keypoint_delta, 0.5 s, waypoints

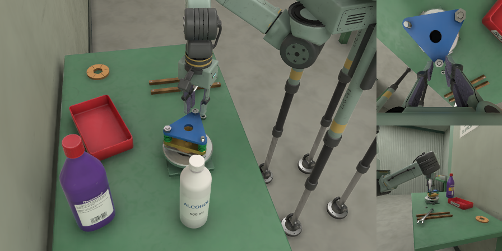R 34 674 698, 0 100 0, -89 0 46, 27. Base. Camera 816, 1 73 68, 100 -2 0

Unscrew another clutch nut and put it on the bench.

R503500495458500474540500525
